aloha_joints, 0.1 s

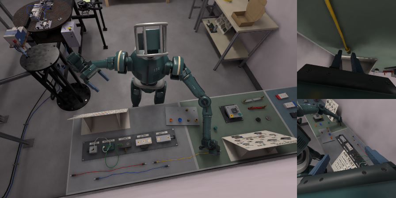R joints 62 79 -8 116 -49 87 -35, 331 -262 1361, 35 74 -58, 93 -19 32, 110. L joints 74 44 -114 41 57 -58 -75, 551 629 886, 11 70 -70, -99 14 -1, 28. Torso joints 480. Base. Camera 806 56 2099, -48 -3 -88, -11 99 3
[1.287, 0.774, -1.984, 0.710, 0.988, -1.014, -1.312, 0.26, 1.086, 1.376, -0.137, 2.020, -0.852, 1.526, -0.619, 1.00, 0.480, 0.000, 0.000, 0.000]

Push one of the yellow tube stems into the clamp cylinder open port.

[1.260, 0.757, -1.980, 0.679, 0.988, -0.990, -1.314, 0.26, 1.085, 1.376, -0.137, 2.020, -0.851, 1.525, -0.620, 1.00, 0.481, 0.000, 0.000, 0.000]
